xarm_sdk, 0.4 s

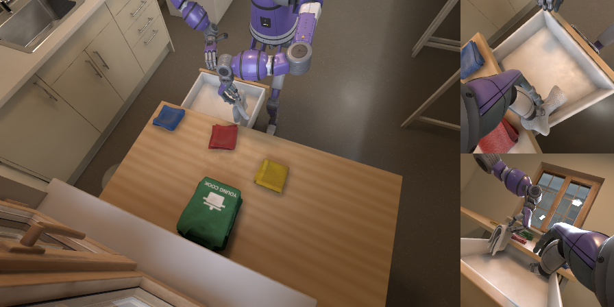R 263 -203 872, 63 35 -70, 68 19 71, 23, tips 15 28 124, 21 66 125, 4 66 125, -13 66 121. L 433 -9 883, 0 57 -82, -1 82 57, 3, tips 15 -31 125, 21 -50 125, 3 -48 125, -12 -47 121. Base. Camera 1107 332 1816, -37 -24 -90, -39 92 -8
right.set_servo_cartesian([263.3, -202.7, 871.6, 134.6, -6.9, 112.6])
right.set_gripper_position(202)
right.move_thumb(15.3, 28.2, 123.9)
right.move_index(21.2, 66.3, 124.9)
right.move_middle(4.1, 65.8, 124.9)
right.move_ring(-12.7, 66.4, 121.4)
left.set_servo_cartesian([433.1, -8.9, 883.3, 145.1, 0.0, -179.6])
left.set_gripper_position(24)
left.move_thumb(15.1, -31.0, 125.0)
left.move_index(21.5, -49.7, 125.5)
left.move_middle(3.1, -47.7, 125.3)
left.move_ring(-12.4, -46.9, 121.3)
base.move(0.0, 0.0, 0.0)

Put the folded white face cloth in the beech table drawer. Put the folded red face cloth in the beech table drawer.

right.set_servo_cartesian([263.5, -202.4, 871.7, 134.6, -6.9, 112.6])
right.set_gripper_position(203)
right.move_thumb(15.4, 28.8, 124.1)
right.move_index(21.2, 66.1, 124.8)
right.move_middle(4.1, 66.2, 124.9)
right.move_ring(-12.7, 66.3, 121.4)
left.set_servo_cartesian([441.8, 3.4, 830.0, 145.1, 0.1, -179.6])
left.set_gripper_position(0)
left.move_thumb(22.1, -78.8, 98.6)
left.move_index(17.4, -21.4, 109.4)
left.move_middle(6.0, -33.2, 116.7)
left.move_ring(-12.4, -46.8, 121.3)
base.move(-0.1, 0.0, 0.0)
